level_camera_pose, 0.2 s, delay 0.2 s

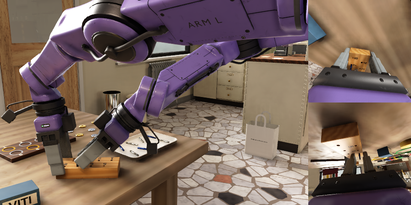R -159 276 623, -73 68 -4, 5 0 -100, 24. L -215 296 640, 13 99 1, -3 0 100, 59. Camera 322, 0 23 97, 100 0 0
R460569406427568496505500400024 L446574410513599501497500600059

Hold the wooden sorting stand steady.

R461567406427568496505499400023 L446574410513599500497500600094
